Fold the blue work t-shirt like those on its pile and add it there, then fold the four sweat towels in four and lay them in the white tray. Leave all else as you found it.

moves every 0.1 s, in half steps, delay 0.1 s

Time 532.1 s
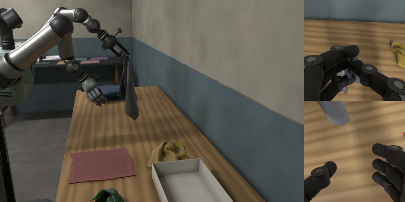C517 R433613628562578512508508401050t500466645i523533647m500533646r477533647e404514564 L463556647570571512518500402001t500505642i523497644m500486647r477496644e365502694

R518496546496492486500 L515508493500494500500
R518494546495492484500 L512508492500494500500
R514496541496494486500 L510506493500494500500
R512496533498494489500 L508506495500496500500
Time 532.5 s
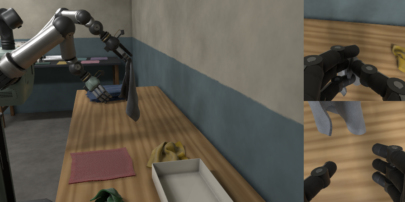C517 R438612638569571512515503401050t500466645i523533647m500533646r477533647e403515575 L466558646569571516522500403001t500505642i523497644m500486647r477496644e368503689

R510498522497496492500 L507504496
R507498515498496494500 L504504495499498498500
R503498508
hold
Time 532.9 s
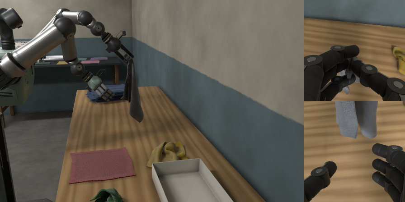C517 R441611644573567513518500402050t500466645i523533647m500533646r477533647e402516581 L468560645569571517525500403001t500505642i523497644m500486648r477496644e369504686

L497498499
hold
hold
hold
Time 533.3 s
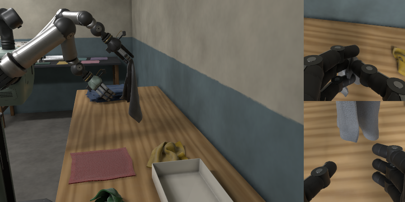C517 R441611644573567514519500402050t500466645i523533647m500533646r477533647e402516581 L468560645569571517525499403001t500505642i523497644m500486648r477496644e370504686

hold
hold
hold
R498500501
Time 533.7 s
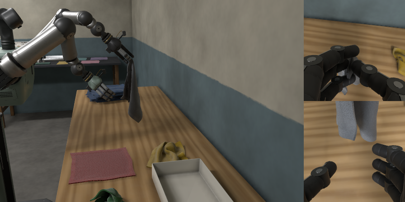C517 R441611644573567514519500402050t500466645i523533647m500533646r477533647e402516581 L468560645569571517525499403001t500505642i523497644m500486648r477496644e369504687

hold
hold
hold
hold
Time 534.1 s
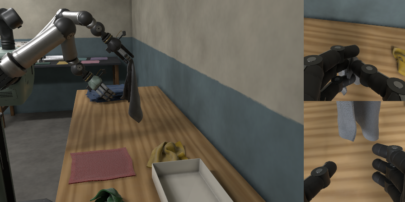C517 R441611645573567514519500402050t500466645i523533647m500533646r477533647e402516581 L468560645569571517525499403001t500505642i523497644m500486648r477496644e369504687

hold
hold
hold
hold
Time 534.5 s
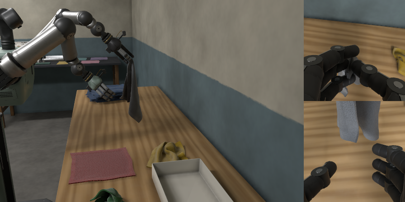C517 R441611645573567514519500402050t500466645i523533647m500533646r477533647e402516581 L468560645569571517525499403001t500505642i523497644m500486648r477496644e369504687

hold
hold
hold
hold
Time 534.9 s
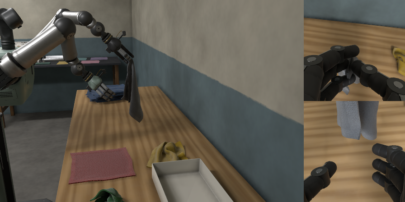C517 R441611645573567514519500402050t500466645i523533647m500533646r477533647e402516581 L468560645569571517525499403001t500505642i523497644m500486648r477496644e369504687

hold
hold
hold
hold
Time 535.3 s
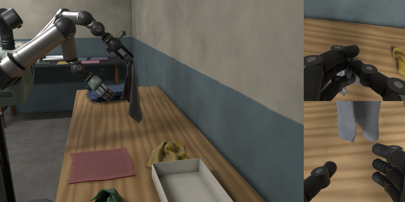C517 R441611645573567514519500402050t500466645i523533647m500533646r477533647e402516581 L468560645569571517525499403001t500505642i523497644m500486648r477496644e369504687

hold
hold
hold
hold
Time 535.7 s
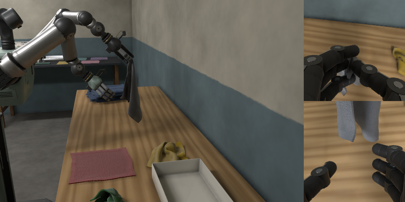C517 R441611645573567514519500402050t500466645i523533647m500533646r477533647e402516581 L468560645569571517525499403001t500505642i523497644m500486648r477496644e369504687

hold
hold
hold
hold
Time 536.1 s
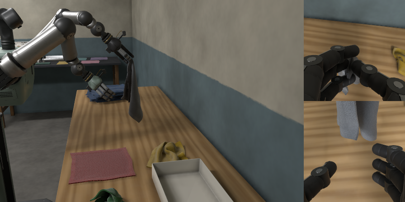C517 R441611645573567514519500402050t500466645i523533647m500533646r477533647e402516581 L468560645569571517525499403001t500505642i523497644m500486648r477496644e369504687

hold
hold
hold
hold
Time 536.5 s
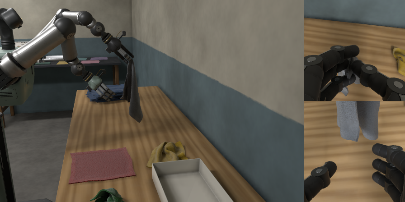C517 R441611645573567514519500402050t500466645i523533647m500533646r477533647e402516581 L468560645569571517525499403001t500505642i523497644m500486648r477496644e369504687

hold
R500498496500498500500t500501500i500499500m500499500r500499500
R503496493500494500500t500504500i500496500m500496500r500496500
R507492493502488499500t500505500i500495500m500495500r500495500
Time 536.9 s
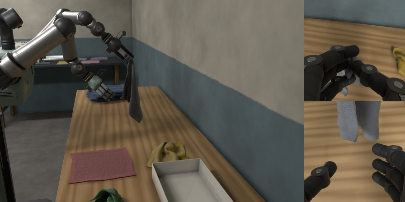C517 R441611644573567514520500402049t500466645i523533647m500533646r477533647e402516580 L468560645569571517525499403001t500505642i523497644m500486648r477496644e369504687

R510492493501486497500t500502500i500499500m500499500r500499500
R517492494501482497500t500508498i500496499m500496499r500496499
R522492498501478497500t500501500i500499500m500500501r500499500
R526496500502476499500t500506499i500497500m500497500r500496500
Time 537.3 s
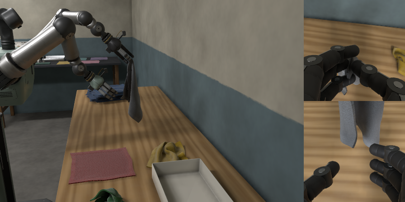C517 R445609643572566523531500405040t500471644i523528646m500529646r477529646e404515572 L468560645569571517525499403001t500505642i523497644m500486648r477496644e369504687

R528498503502478499500t500499501i500500501m500500501r500500501
R529500508503480498500m500499500e512512452
R528504510503482498500r500501500
R528514513
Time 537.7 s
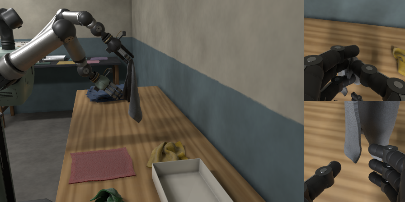C517 R451609645568565535546500411039t500472645i523528647m500528647r477528647e407518560 L468560645569571517525499403001t500505642i523497644m500486648r477496644e369504687

R526524514500496500500t500499500
R520524513
R514520510
R506510506
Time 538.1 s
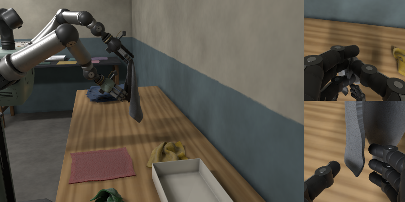C517 R457613648566565538549500413039t500471645i523528647m500528647r477528647e410522559 L468560645569571517525499403001t500505642i523497644m500486648r477496644e369504686

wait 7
Lt500492497
Rt500503500i500496500m500496500r500496500
Rt500505500i500494500m500495500r500495500 Lm500512496
Ri500494500m500495500r500495500 Lt500492496i500501500r500501499
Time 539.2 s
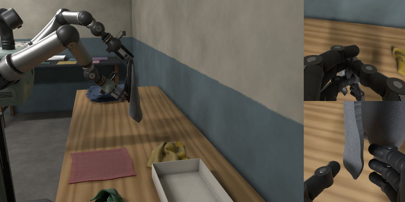C517 R457614648567564538549500413039t500471645i523527647m500527647r477527647e411523560 L468560645569571517525499403001t500504642i523497644m500485648r477496644e369504686

Rt500505500i500494500m500495500r500495500 Lr500502499
Rt500505500i500494500m500495500r500495500 Lm500513495
Rt500505500i500494500m500495500r500495500 Lr500501500
Rt500505500i500494500m500495500r500495500 Lt500492496
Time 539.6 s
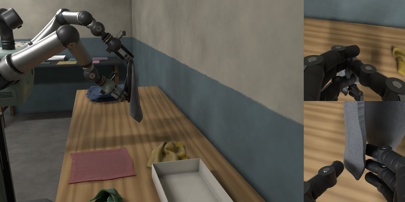C517 R457614648567564538549500413027t500477645i523520647m500521647r477521647e411523560 L468560645569571517525499403001t500504642i523498644m500485648r477497643e369504686

Rt500505500i500494500m500495500r500495500
Rt500505500i500494500m500495500r500495500
Rt500505500i500494500m500494500r500495500
Rt500505500i500494500m500494500r500495500
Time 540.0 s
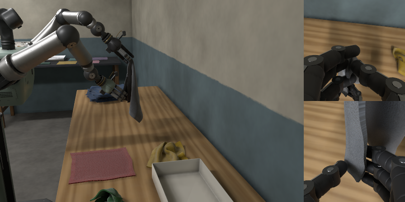C517 R457614648567564538549500413015t500482645i523513647m500515647r477515647e411523560 L468560645569571517525499403001t500504642i523498643m500485648r477497644e369504686

Rt500505500i500494499m500494500r500495500
Rt500505500i500494499m500494500r500495500
Rt500505500i500494500m500494500r500495500
Rt500505500i500495500m500494500r500495500
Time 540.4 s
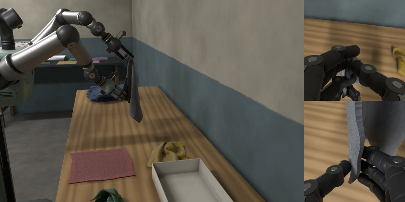C517 R457614648567564538549500413003t500487645i523506647m500509647r477510647e411523560 L468560645569571517525499403001t500504642i523498643m500485648r477497644e369504686

Rt500506500i500495500m500493499r500495500
Rt500507499m500493499r500494500
Rt500504499i500499500m500496499r500497500
Rt500510495i500496498m500491496r500497498
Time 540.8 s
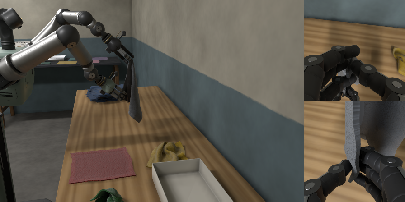C517 R457614648567564538549500413001t500488647i523501647m500507649r477504647e411523560 L468560645569571517525499403001t500504642i523498643m500485648r477497644e369504686

Rt500516493i500494497m500488495r500495497
Rt500520490i500492496m500486494r500493496
hold
Rt500518491r500497499
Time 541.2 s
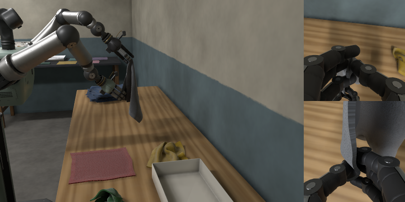C517 R457614648567564538549500413000t500490646i523496644m500508649r477497644e411523560 L468560645569571517525499403001t500504642i523498643m500485648r477497644e369504686

hold
hold
hold
hold
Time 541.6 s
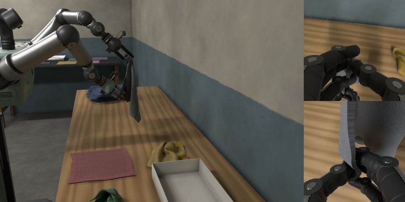C517 R457614648567564538549500413000t500491646i523495644m500508649r477496643e411523560 L468560645569571517525499403001t500504642i523498643m500485648r477497644e369504686

hold
hold
hold
hold
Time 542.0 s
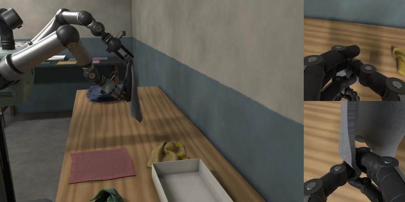C517 R457614648567564538549500413000t500491646i523495644m500508649r477496643e411523560 L468560645569571517525499403001t500504642i523498643m500485648r477497644e369504686

hold
hold
hold
R497500495 L494500502
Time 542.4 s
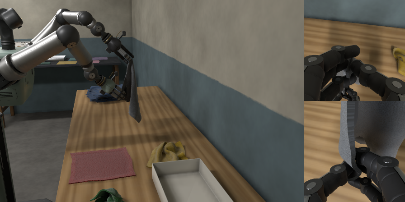C517 R457614648567564538549500413000t500491646i523495644m500508649r477496643e411523560 L468560645569571517525499403001t500504642i523498643m500485648r477497644e369504686

R495500492 L490500507501502502500
R493500485498500501500 L487500509
R490500480 L483502511500504500500
R489498476498498501500 L478504514500506500500
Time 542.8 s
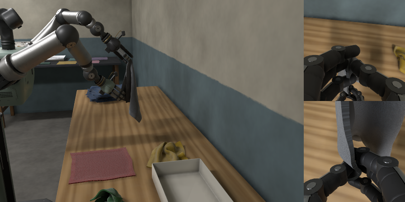C517 R457614646566565537549500413000t500491646i523494644m500508649r477496643e411523558 L467560646568571517524500403001t500504642i523498643m500485648r477497644e369504688

R487496473499498503500 L475504516499506503500
R485494467498500504500 L471508518499506503500
R485494462498500504500 L467510519499506503500
R484492465498498504500 L465512520500508504500
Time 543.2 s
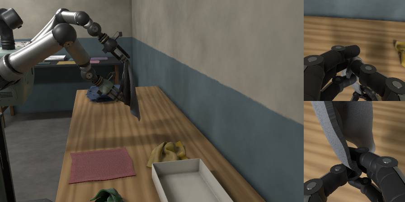C517 R454613639565567537550500413000t500491646i523493643m500508649r477496643e410522552 L461561650568572513519500402001t500504642i523498643m500485648r477497644e366504695

R484490465 L465512520500508504500
R484488465498500504500 L467514519499508503500
R483488466496500505500 L466516517499508503500
R484486468 L466516517499508503500
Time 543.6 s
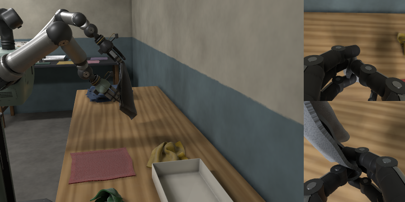C517 R451611631562569536550500414000t500491646i523493643m500508649r477496643e408519544 L454564655567573509513500401001t500504642i523498643m500485648r477497644e362504704

R484484468498498504500e484484468 L465518516499508503500e480502532
R484484468498498504500 L467520515499508503500
R483482470498498504500 L467520512499508503500
R484482472 L467522512500508504500
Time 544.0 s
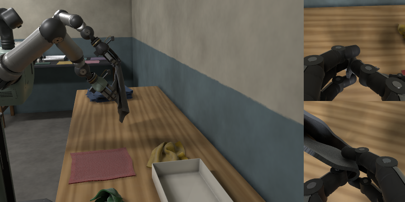C517 R447608624560572536551500414000t500491646i523493643m500508649r477496643e404516536 L447568658566575505507500400001t500504642i523498643m500485648r477497644e357505712

R485480474498500504500 L467522512500508504500
R484480472498500504500 L467524512499508503500
R484478475498498504500 L466524510499508503500
R484476475497498502500 L467526507501508502500
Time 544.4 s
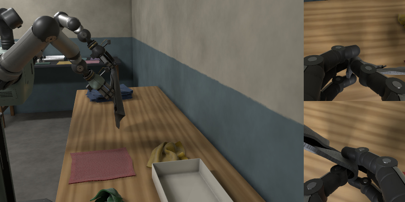C517 R444604618558574535552500415000t500491646i523493643m500508649r477496643e400514529 L441573661565576501501501400001t500504642i523498643m500485648r477498644e354508719

R485476477497500502500 L467526507501506502500
R483476478498500504500 L466528506499506503500
R484476479498498504500 L467528505499508503500
R485474481498498504500 L469530503499508503500
